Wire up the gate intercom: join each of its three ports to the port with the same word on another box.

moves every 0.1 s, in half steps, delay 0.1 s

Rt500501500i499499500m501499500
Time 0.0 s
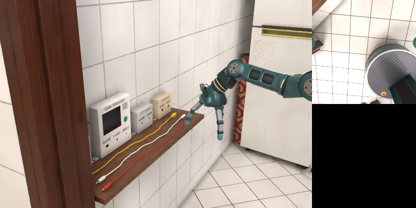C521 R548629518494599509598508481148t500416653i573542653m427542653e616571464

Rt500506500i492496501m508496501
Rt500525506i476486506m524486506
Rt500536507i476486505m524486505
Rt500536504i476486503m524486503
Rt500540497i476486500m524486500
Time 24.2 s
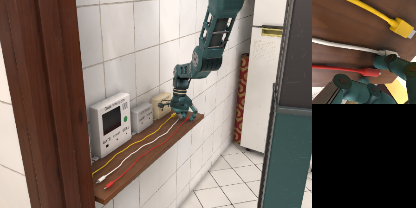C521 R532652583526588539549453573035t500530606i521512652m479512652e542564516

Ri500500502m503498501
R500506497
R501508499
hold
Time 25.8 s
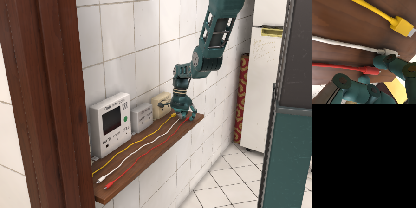C521 R532651583527588539549453573033t500530606i521512653m482510654e542564516

Rm498501497
Rm492505498
Rm494504499
Rm497502500
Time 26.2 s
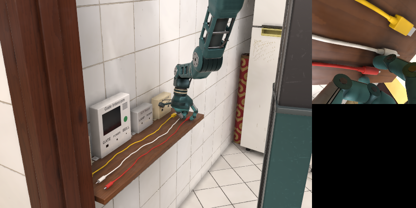C521 R533651583526588539549453573035t500530606i521512653m480512651e543564516

Rm501500501
Ri498499500m503498501
Ri484491495m514492497
Ri480488489m519489490
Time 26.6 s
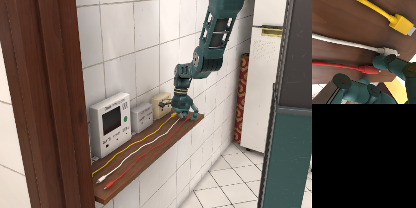C521 R533651583526588539549453573034t500530606i520512653m480512652e543564516

Ri480488488m519489489
Ri481489486m519489486
Ri481489486
hold
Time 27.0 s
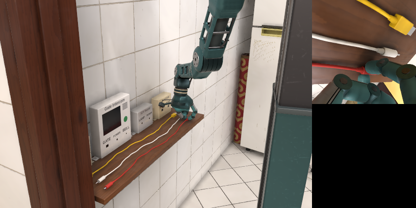C521 R533651583526588539549453573020t500530607i510506649m488507649e543564516

hold
Rt500500499
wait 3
R497486491
R493472484500498500500
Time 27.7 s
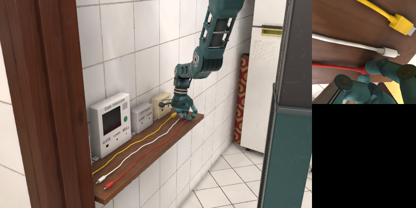C521 R533651583526588539549453573020t500530605i510506649m488507649e543564516

R494462479501488499500
R494456479504478499500
R496460481504470499500
R498468489504466499500
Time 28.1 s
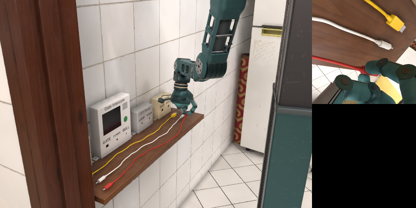C521 R531642579521588544540452578019t500530606i510506649m488507649e544568507

R499474493504464499500
R499476493504462499500
R499476493504462499500
R499478493504464499500
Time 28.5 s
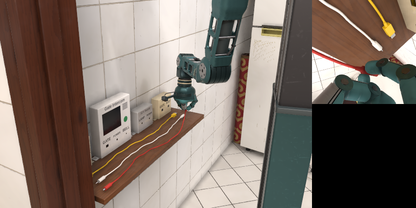C521 R530636577508586551516449584019t500530605i510506649m488507649e547570500

R497480491504464499500
R495482491503464500500
R495482491503464500500
R495484491504464499500
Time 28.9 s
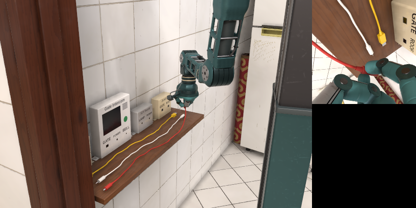C521 R529632575494584553493446584019t500530605i510506649m489507649e548571496

R490486490503464500500
R491488487503464500500
R488490487503462500500
R485492487501462499500
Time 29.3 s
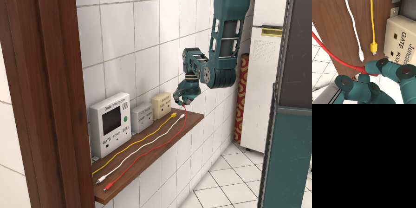C521 R527629572479583551470444577019t500530605i510506649m489507649e549572493

R483494485501464499500
R482496484501464501500
R479498487500464500500
R476502486500464500500
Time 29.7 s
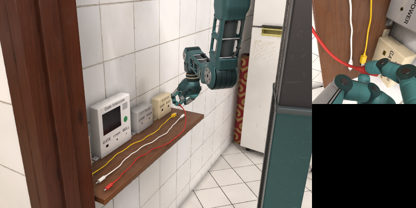C521 R523627569465583544449444565019t500530605i510506649m489507649e550572491

R471508486499464499500
R464514487497466497500
R455522493496474496500
R452530498495480494500
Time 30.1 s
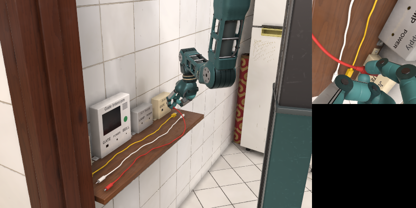C521 R515630566456584533433446551019t500530606i510506649m488507649e549572493

R459528500496484493500
R470520500497490494500
R486510500
R497502500
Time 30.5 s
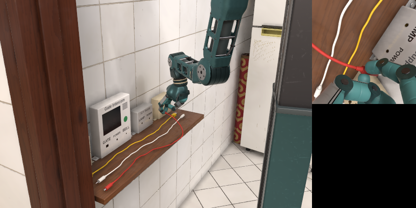C521 R507635566457587526426450545019t500530605i510506649m488507649e545570498

hold
hold
hold
hold
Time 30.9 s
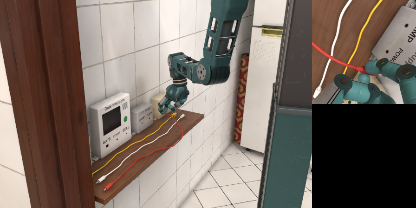C521 R507635566457587526426450545019t500530605i510506649m489507649e545570498

R494504497497500497500
R489510494495500491500
R480516491491500484500
R473520489488500481500
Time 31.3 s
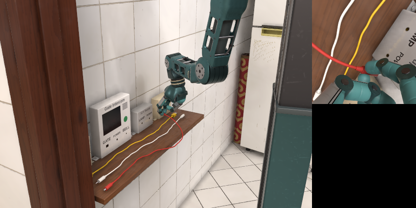C521 R506637565461589524424455546019t500530605i510506649m488507649e544570500

R472522488488502481500
R475520491489502483500
R476512498492500488500
R479506504496500493500
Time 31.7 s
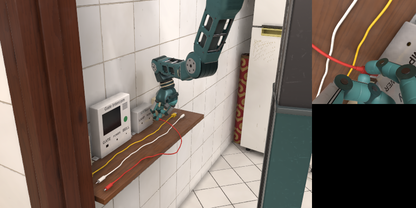C521 R500642562474595516419469550019t500530605i510506649m489507649e536567507

R484502507
R486500508
R486498508
R488498508
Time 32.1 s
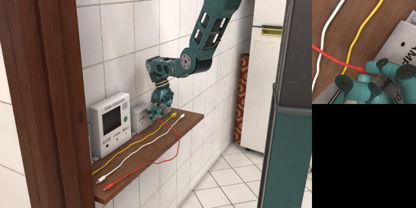C521 R497642564476596515419472551019t500530606i510506649m489507649e532564511

R490498507
R491498505
hold
hold
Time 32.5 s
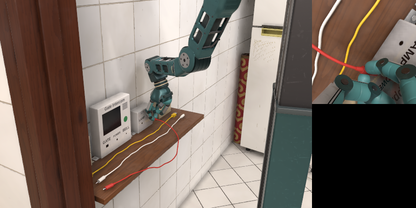C521 R496642564476596515419472551019t500530605i510505649m488507649e531563512

hold
hold
hold
hold
R491498505
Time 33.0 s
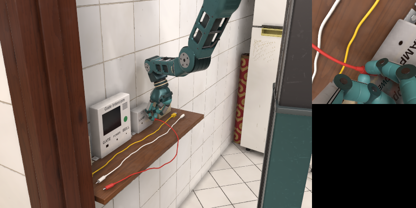C521 R496642564476596515419472551019t500530605i510506649m488507649e531563513

R487498507500500500500
R486498508
R484498509
hold
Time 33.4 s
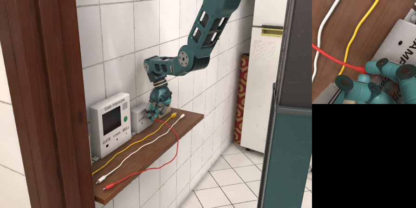C521 R496642564477596514419473552019t500530605i509505649m488507649e530562514

hold
hold
hold
Rt500499501
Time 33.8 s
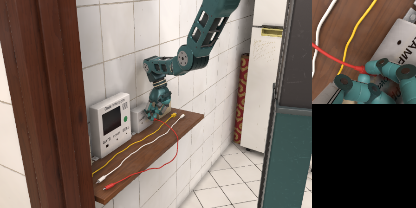C521 R495642565477596514419473552019t500530605i509505649m488507649e529562514

Rt500498499
R488496508t500499499
R487496509
hold
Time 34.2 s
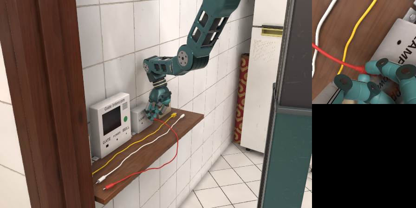C521 R495642565477596514419473552018t500528605i509505649m488507649e529562514

hold
R491498505
R496498501
R500498500
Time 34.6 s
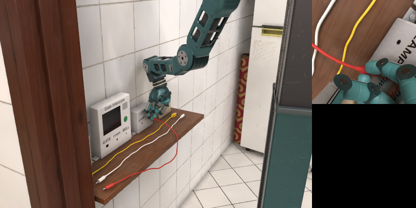C521 R495642565477596514419473551019t500529604i509505649m488507649e529562514

R503500497
hold
hold
Rt500501502i498499496m502499497
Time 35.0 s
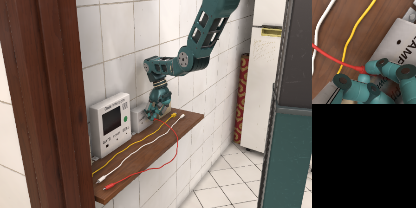C521 R495642565476596515419472551019t500528605i509505649m488507649e530563513

Rt500501500i510506498m490506498
hold
Ri510506498m490506498
Ri509505502m493504502
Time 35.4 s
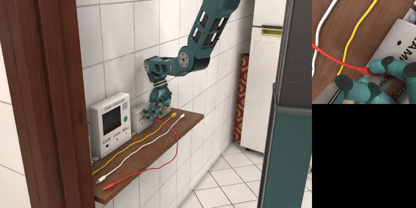C521 R495642564476596515419472551030t500529605i517510646m481511647e530563513

Rt500500501i504502504m498501504
Rt500500502i500500504m502499504
Ri498499504m503498504
hold
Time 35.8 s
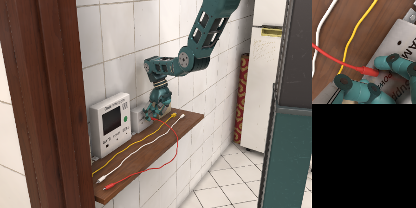C521 R495642565476596515419472551037t500530606i522512650m478513651e530563513

hold
hold
R503500500501500504500i500500501
R506502497505498509500
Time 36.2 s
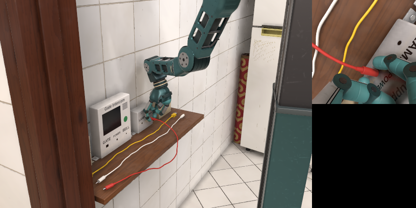C521 R495642565476596515419472551035t500530607i520512652m480512652e530563513

R510504496509498513500
R513504493511498517500
R513502493511498517500
R511502495511498517500
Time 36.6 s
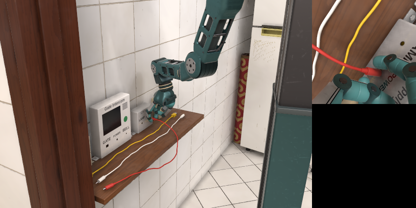C521 R497643564466592521422460547035t500529607i521512653m480512652e536567507

R509504495508498514500
R507504496505500509500
R503502500504500504500
R500500500
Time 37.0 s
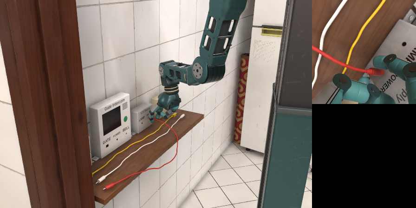C521 R499643563457587525425451544035t500530607i521512653m480512652e541569500

hold
hold
Ri491495500m508495500
Ri481489491m519489491
Ri480488488m520488488
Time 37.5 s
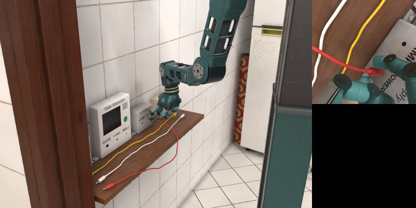C521 R499643563457587526425450544033t500530607i520511653m481511653e542570500

Ri480489487m520489487
Ri481489486m519489486
Ri482489485m518489485
hold
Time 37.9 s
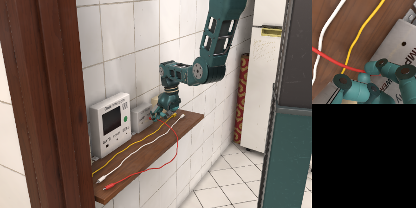C521 R498643563457587526425450544016t500529607i508505648m492505648e542570500

hold
Ri482490486m518490486
hold
hold
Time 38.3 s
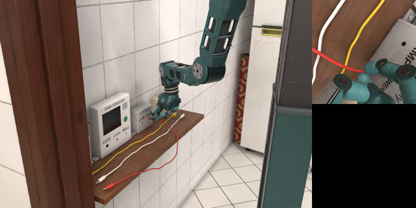C521 R498643563457587526425450544016t500530607i508505648m492505647e541570500

hold
hold
hold
hold
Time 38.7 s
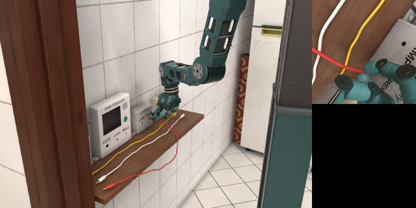C521 R498643563457587526425450544016t500530607i508505648m492505647e542570500

R499498501
R493498504
R490498507
R485498511
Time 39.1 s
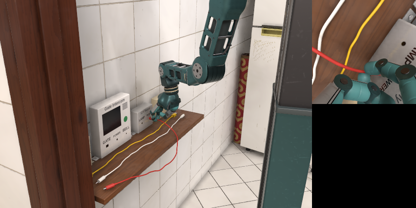C521 R498643563457587525425450544015t500530607i508505648m492505647e541569501

R481498512
R478498515
R475496518t500500499
R474494519
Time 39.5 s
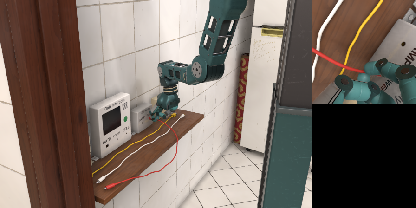C521 R498644563458587525425452545015t500529607i508505647m492505647e540569502

R472494520
hold
hold
Rt500500501
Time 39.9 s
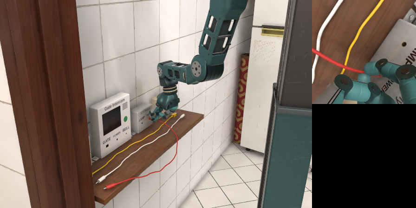C521 R498644564459588524425452545015t500530606i508505647m492505647e540569503

R471492519
R470492520
R468490522
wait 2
R477492516
R485494511
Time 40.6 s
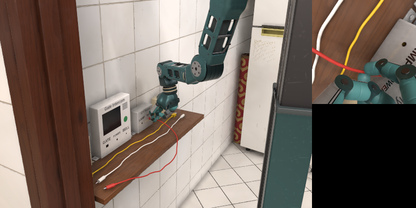C521 R498644564459588524425453546015t500530607i508505647m492505647e539568503

R494498505
R500500500
R501500499
hold
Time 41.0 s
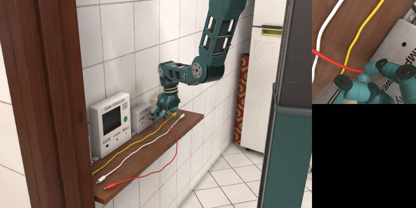C521 R498644563457587525425450544015t500530607i508505647m492505647e541569501

hold
hold
Ri510506499m490506499
Rt500500499
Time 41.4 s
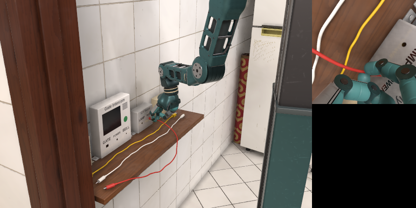C521 R498644563457587526425450544015t500529607i508505647m492505647e541569501

Ri510506498m490506498
Rt500500499i514508502m486508502
Ri507504505m493504505
Ri501501505m499501505
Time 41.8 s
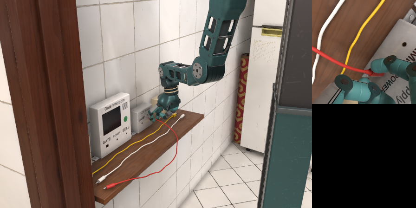C521 R498644563457587526425450544032t500530606i519511646m481511645e541569501

Rt500500501i497498504m503498504
Ri497498502m503498502
Rm501499502
hold
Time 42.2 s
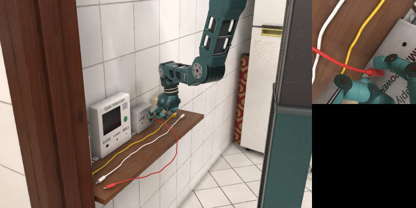C521 R498644563457587526425450544035t500530606i521512652m479512651e541569501

Ri500500501
hold
R501498499
R509486495
R516476488
R517470465500494500500
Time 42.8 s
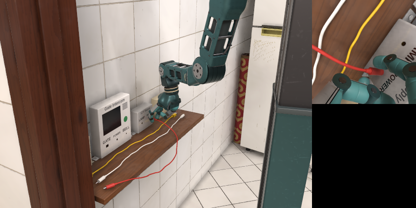C521 R499643563457587526425450544035t500530606i521512653m479512652e542570500

R510468441500488500500
R494480421500482500500
R479492405500478500500
R474498399499474499500
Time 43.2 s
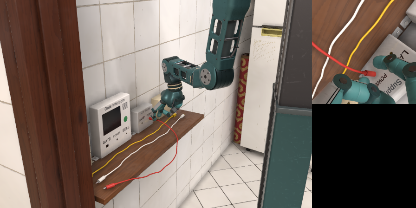C521 R500637551455587522422450538035t500530606i521512653m479512652e547572489

R474498399499474499500
R474498399500474500500
R474498399500474500500
R474498399497474500500
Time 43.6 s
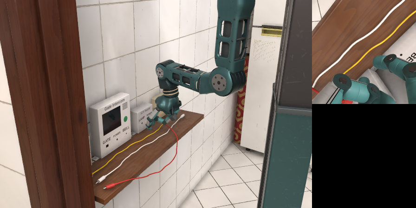C521 R495636528453587513415451522035t500530607i521512653m479512652e554572479

R474498399497474500500
R474500399499474501500
R472500400499474501500
R468500401499474499500
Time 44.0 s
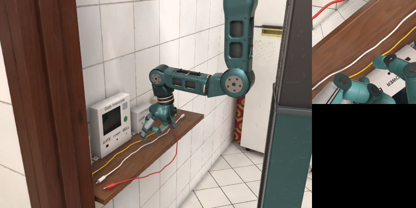C521 R489636505452588504413452505035t500530606i521512653m479512652e561572477

R464502403499474499500
R455508405497474500500
R449512408497474500500
R445514412499474499500
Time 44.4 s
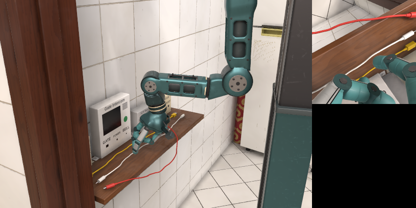C521 R481636484453588495413452488035t500530607i521512653m479512652e558572480

R443512413499474499500
R447512420499476499500
R458510432497478500500
R470506451497484500500
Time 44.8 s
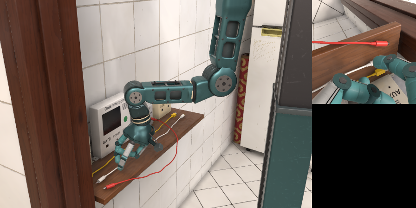C521 R469640464456588486416453472035t500530606i521512653m480512652e545572479

R480504467500490500500
R489502485500494500500
R497500497
hold
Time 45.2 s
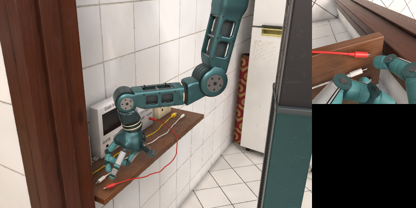C521 R465641456457588482419453465035t500530606i521512653m480512652e538571477

R500500500
R500502500
R499514501500502500500
R500528503500504500500
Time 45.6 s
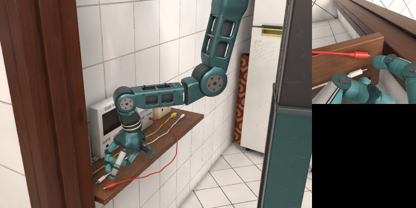C521 R464641456457588481419453465035t500530606i521512653m480512652e538571477

R500536503
R499538501499502501500
R499536501
R501528501500500500500
